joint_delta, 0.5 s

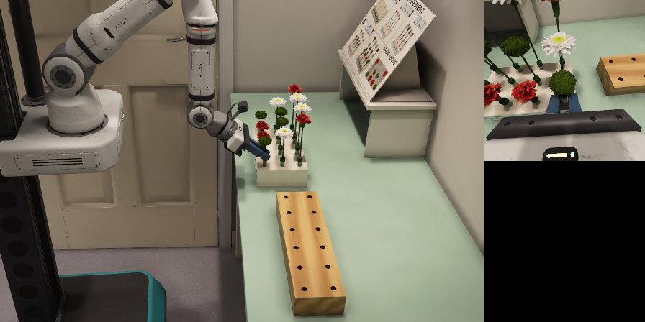R joints 8 46 136 -3 -55 0, 575 -61 900, 80 -6 -60, -8 -100 0, 13. Torso joints 582. Base. Camera 346 -1439 1750, 10 84 -53, 99 -11 2

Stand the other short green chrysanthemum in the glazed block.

R500526484500501500519 B500500500
